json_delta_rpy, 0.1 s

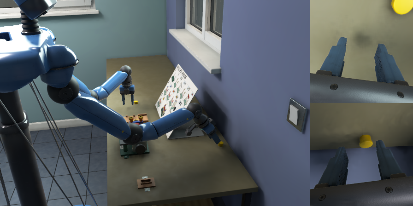R 770 -255 61, 55 -4 -84, 8 100 0, 47. L 576 425 42, 0 -1 -100, 88 -48 0, 48. Base. Camera -76 -1279 868, 41 81 -42, 89 -46 -3

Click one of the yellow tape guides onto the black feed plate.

{"right": {"position": {"x": 16.0, "y": 1.9, "z": 0.9}, "rotation": {"roll": -0.2, "pitch": -0.7, "yaw": 0.1}}}
